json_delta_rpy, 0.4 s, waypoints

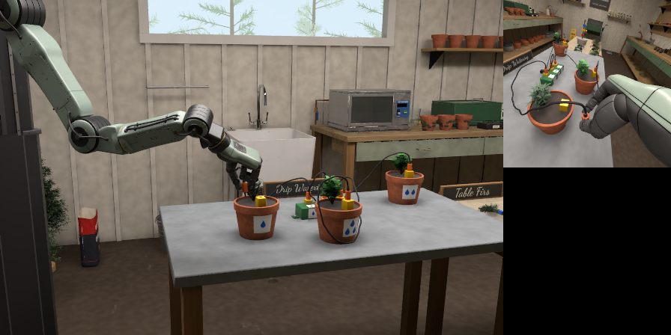R 652 311 205, -22 32 -92, 78 62 3, 3, tips 16 39 148, 22 70 150, 8 54 75, -14 52 67. Base. Camera 1406 -779 543, -54 81 -21, 83 56 0

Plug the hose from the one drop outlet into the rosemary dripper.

{"arm": {"position": {"x": 18.2, "y": 42.5, "z": 5.8}, "rotation": {"roll": 11.3, "pitch": 8.2, "yaw": 2.4}, "grip": 0.00, "thumb": {"thumb_x": 4.0, "thumb_y": 27.6, "thumb_z": -10.3}, "index": {"index_x": 3.9, "index_y": -25.8, "index_z": -11.2}, "middle": {"middle_x": 0.0, "middle_y": -0.5, "middle_z": 0.7}, "ring": {"ring_x": 0.0, "ring_y": 0.0, "ring_z": 1.0}}}
